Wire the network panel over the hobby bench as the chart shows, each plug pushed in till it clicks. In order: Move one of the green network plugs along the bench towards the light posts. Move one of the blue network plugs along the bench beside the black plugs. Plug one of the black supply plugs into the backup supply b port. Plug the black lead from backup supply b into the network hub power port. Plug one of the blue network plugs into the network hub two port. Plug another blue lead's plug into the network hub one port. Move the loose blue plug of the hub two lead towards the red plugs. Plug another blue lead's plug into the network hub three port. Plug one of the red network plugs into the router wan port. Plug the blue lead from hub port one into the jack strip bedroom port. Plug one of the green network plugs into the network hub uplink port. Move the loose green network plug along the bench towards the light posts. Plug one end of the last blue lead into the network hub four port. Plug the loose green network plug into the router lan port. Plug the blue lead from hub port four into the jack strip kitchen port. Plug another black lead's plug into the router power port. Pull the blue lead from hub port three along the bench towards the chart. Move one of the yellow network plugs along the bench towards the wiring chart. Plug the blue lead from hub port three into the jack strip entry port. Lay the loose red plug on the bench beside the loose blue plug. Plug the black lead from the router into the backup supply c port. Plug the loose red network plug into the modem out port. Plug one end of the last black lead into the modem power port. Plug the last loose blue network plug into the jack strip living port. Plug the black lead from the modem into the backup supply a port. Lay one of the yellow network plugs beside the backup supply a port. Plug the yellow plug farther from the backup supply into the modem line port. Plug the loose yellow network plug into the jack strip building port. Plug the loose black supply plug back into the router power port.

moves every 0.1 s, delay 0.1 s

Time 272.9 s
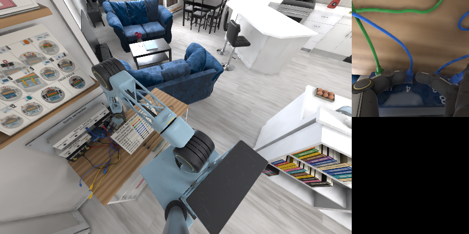C557 R360754402465592514450494413017t500480657i530623658m500520660r470624657e427585367

R504493499i500502498
R509486502501499499500t500498501
R517480510502498498500t500500501
R527478521503496497500i500503497
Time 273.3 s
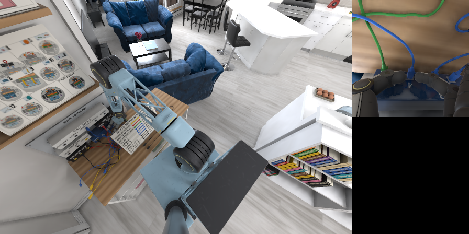C557 R365748403466593515452496413017t500478658i530623659m500519660r470624657e429579367

R535476533504493495500t500501500
R534472536505491494500
R525465533505491494500e550478532
R518461528504492494500e547478525
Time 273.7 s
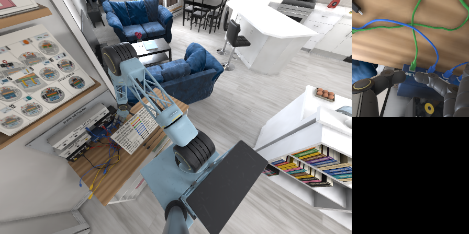C557 R377736417471594518462506408017t500479658i530622659m500519660r470624657e446569378

R521460529504496492500
R526464533505501490500
R531487538505505490500
R535515542504507492500
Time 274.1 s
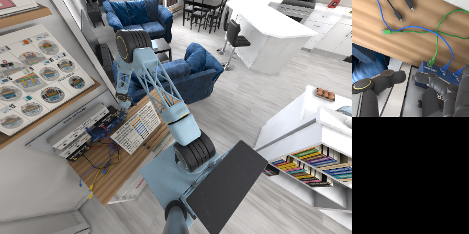C557 R389722432483596524465517408016t500479658i530622659m500519660r470624657e458562383

R538535540502513495500
R538541532502519498500
R533539523502527500500
R525535517502533502500
